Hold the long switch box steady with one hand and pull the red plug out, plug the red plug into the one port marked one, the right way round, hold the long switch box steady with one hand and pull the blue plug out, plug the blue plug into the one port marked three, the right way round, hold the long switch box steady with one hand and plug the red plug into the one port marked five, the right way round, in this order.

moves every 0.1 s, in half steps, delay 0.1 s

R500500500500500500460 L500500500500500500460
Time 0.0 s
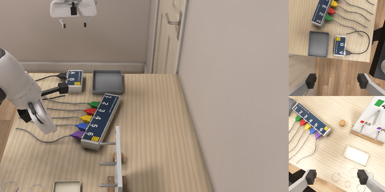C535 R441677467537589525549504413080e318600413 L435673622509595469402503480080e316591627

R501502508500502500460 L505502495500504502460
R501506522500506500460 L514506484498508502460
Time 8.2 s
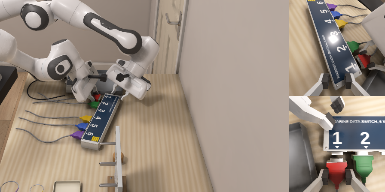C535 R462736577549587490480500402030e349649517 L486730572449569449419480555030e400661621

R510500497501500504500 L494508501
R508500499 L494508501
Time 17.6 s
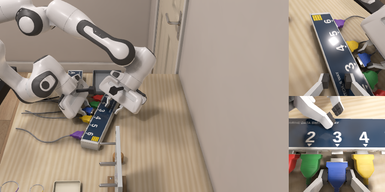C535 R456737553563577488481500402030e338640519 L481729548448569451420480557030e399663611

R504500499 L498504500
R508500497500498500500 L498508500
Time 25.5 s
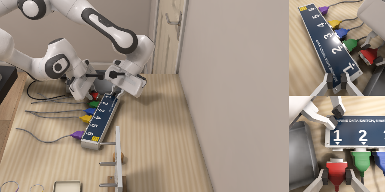C535 R459734578552585490481500402030e347647518 L483730573453570446425500566014e398650624

hold
R494484499 L500502500500500500516
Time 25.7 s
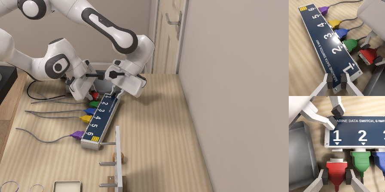C535 R459734578552585490481500402030e347647518 L483730573453570446425500566014e398650624

R488468497 L500490496
R482462480 L497486477
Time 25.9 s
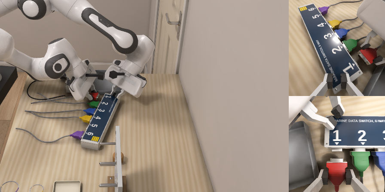C535 R459733577552585489481500402030e346646518 L483730573453570446425500566014e398650624

R479472457e473452491 L495486457502498500500
R481484429e473448487 L490494438503494504500
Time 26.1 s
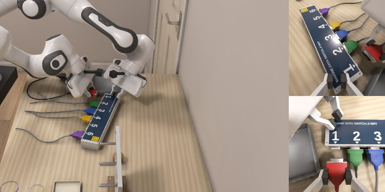C535 R457729576552585490481500402030e344641517 L483728571453570446425500566020e398649623

R481496413e478448481 L489496428505492507500
R482502403e483452478 L489496424505494507500
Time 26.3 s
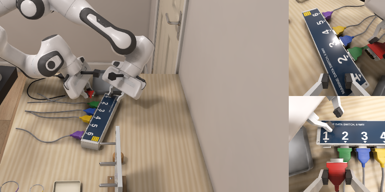C535 R455727569552585490481500402030e341635515 L482727564453570446423498564030e398649621

R482502401e487454474 L488496422505494507500
R480502403e489456472 L489498424505492507500
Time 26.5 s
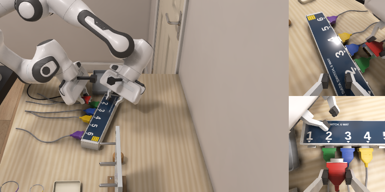C535 R453727558553585490481500402030e339630513 L481727556453570447422494562030e397650617

R482502403e491462473 L490500422503492506500
R483504409e495468475 L489502424503492504500
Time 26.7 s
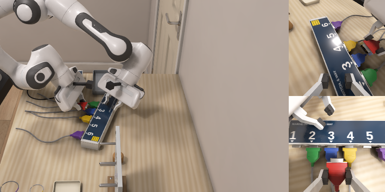C535 R451727547553585490481500402030e338625510 L479726547452570447420490559030e397652613

R488510420e502478480 L489502426505492505500
R497528445e513500494 L487504426505494507500
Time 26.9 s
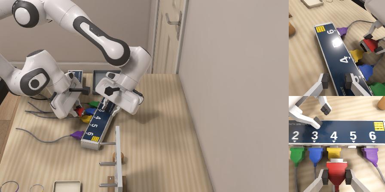C535 R449727537552585490481500402030e337621507 L478727539452570447418488557030e397654609

R508544469e523520507 L490508432503494506500
R516542486e527526509 L494512455503494506500
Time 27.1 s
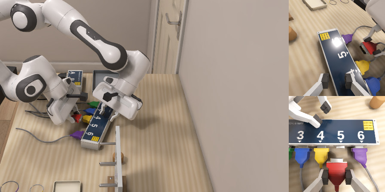C535 R448730530552585490481500402030e338620505 L477727530452570447417484554030e397658605

R521524493e526520505 L497514473503494504500
R514512498e516510500 L499510490502496502500
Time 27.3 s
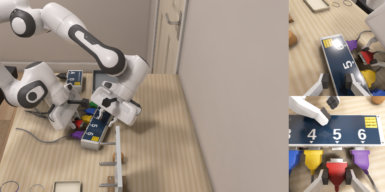C535 R450735529552585489481499402030e341623507 L476728525451570447417481552030e396662602

Re506504501
hold
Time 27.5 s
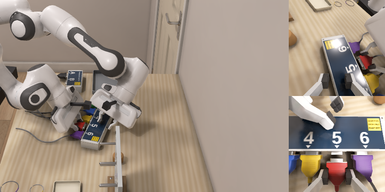C535 R452736528552585489481499402030e343624507 L476730523451570447416480550030e396664601

hold
hold
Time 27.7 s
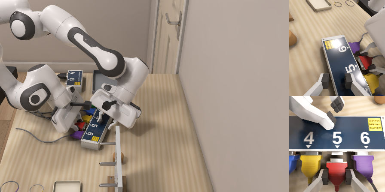C535 R452736528552585490481500402030e343625507 L476729524452570447416480550030e396664601

R504500499502500502500 L498504500
R506500499501500504500 L496508500
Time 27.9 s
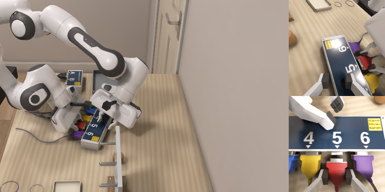C535 R452736528552585490481500402030e343625507 L476729524452569447416480550030e396664601

R508498497501500504500 L496510500
R508498499 L496506501
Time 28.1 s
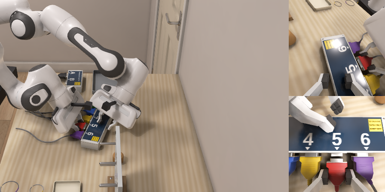C535 R452736528551586490481500402030e344624506 L475730523452569447416480550030e396663601

R510500497 L496508501
R512500498 L494510501
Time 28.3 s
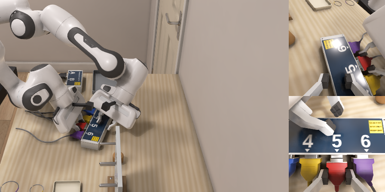C535 R453736528550586490481500402030e346624505 L475730524452569447416480551031e396663601

R516500498 L494512501
R519500496 L492514501
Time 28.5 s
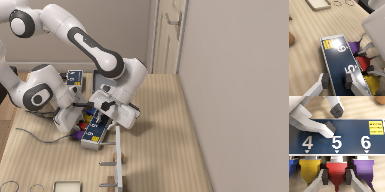C535 R454736528550586490481500402030e346624505 L475730524452569447416480550031e396662602

R521498497
R523498495 L490514501
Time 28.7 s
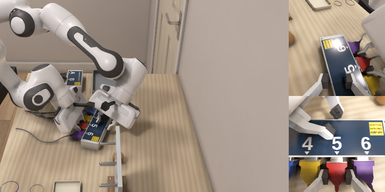C535 R454736528549586490481500402030e346624504 L475730524452570446416481550031e396661602

R523498495
R521498497 L486514498
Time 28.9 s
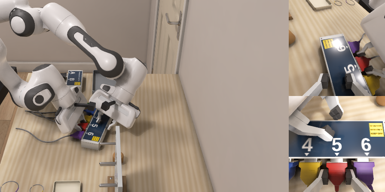C535 R455736528549587490481500402030e347624504 L475730524453570446415481550032e396660602

hold
R519498496
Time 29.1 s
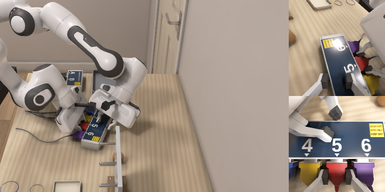C535 R455736528549587490481500402030e347624504 L475730524453570446415481549032e396660602

R512498498 L488514497
R504498499 L491512495
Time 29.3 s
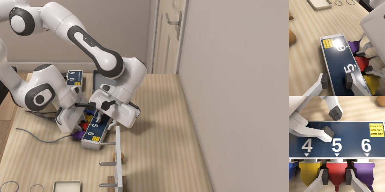C535 R455736528549587490481500402030e347624504 L475730524453570446415481549032e396659602

R498498500 L495512495
R494498501 L499510496
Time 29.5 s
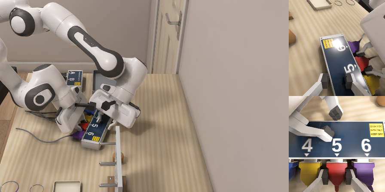C535 R455736528549586490481500402030e347624504 L475730524453570446415481550031e396660602

R492498501
hold
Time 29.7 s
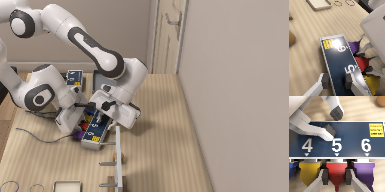C535 R455736528550586490481500402030e347624504 L475730524452569446416480550031e396663602

hold
hold
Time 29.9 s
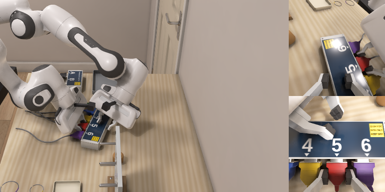C535 R455736528550586490481500402030e347624504 L475730524452569447416480550031e396663601

R496498501500500500510
R496498501500500500506
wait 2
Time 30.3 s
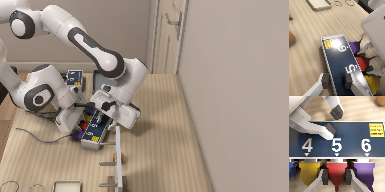C535 R455736528550586491481500402030e347624504 L475730524452569447416480550031e396663601

hold
hold
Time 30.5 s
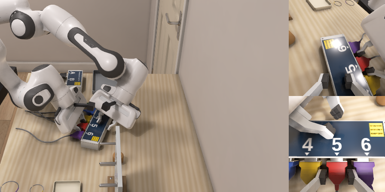C535 R454736528550586491481500402036e346624504 L475730524452569447416480550031e396663601

R500498500 L498508500
R494488501498500498500 L500496500
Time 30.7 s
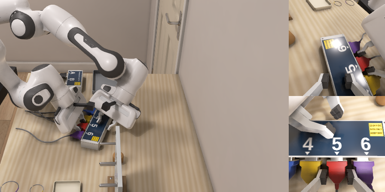C535 R454736528550586491481500402036e346624504 L475730524452569447416480550031e396663601

R485472504499500496540 L504480500500500500540
R471452504499500496540 L505460507500500500540
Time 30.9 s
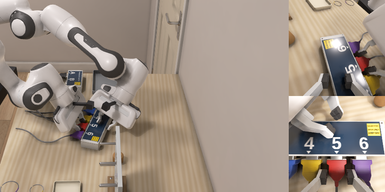C535 R453734528551585490481500402036e345623505 L475730524451569447416480550030e396663601

R462440495500500498540e445458487 L506448515500500500540
R457438476500500500540 L507442527500500498540
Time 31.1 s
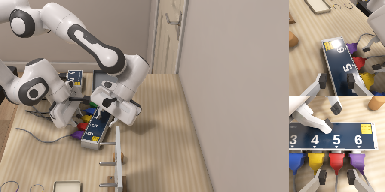C535 R450728528552585490481500402051e341620504 L476725525451569447416480550050e396661602

R457444454 L506440535500500500520
R459448440 L503442537
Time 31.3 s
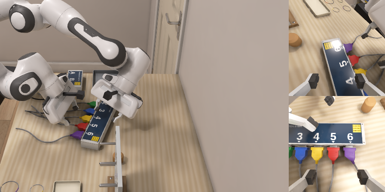C535 R445721525552585491482501402080e335614501 L477718528452570447416480550070e396657604

R461452441 L504452533
R468464450 L503466523
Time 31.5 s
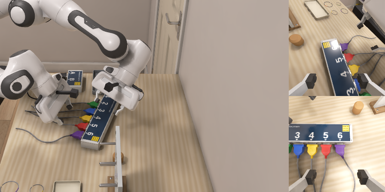C535 R440715518552585491482501402080e330609496 L477712532452569447416480550080e395651606

R478478467 L502478514
R490492485 L501490506
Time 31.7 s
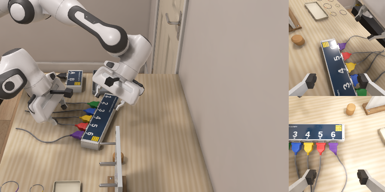C535 R437712513552585491482501402080e326604491 L477709534451569447416480550080e395649608

L500496502
R502500498
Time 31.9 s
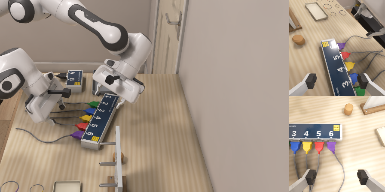C535 R436711512552585491481500402080e324603490 L478708535451569447416480550080e395648608

L500500500
hold
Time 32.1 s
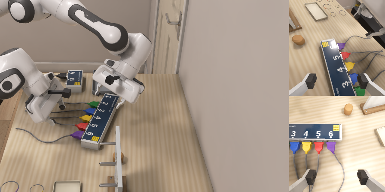C535 R436711512552585490481500402080e324603490 L477708535451569447416480550080e395648608

hold
hold
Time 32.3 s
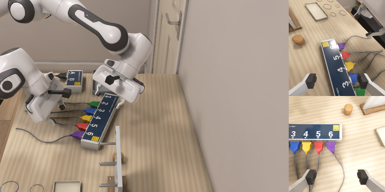C535 R436711512552585490481500402080e324603490 L478708535451569447416480550080e395648608

hold
hold
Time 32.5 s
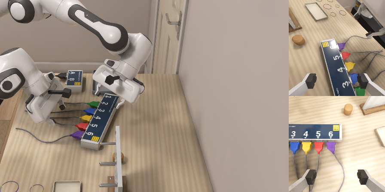C535 R436711512552585490481500402080e324603490 L477708535451569447416480550080e395648608

hold
hold
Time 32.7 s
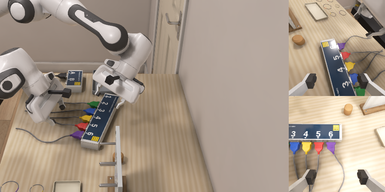C535 R436711512552585490481500402080e324603490 L477708535451569447416480550080e395648608

done
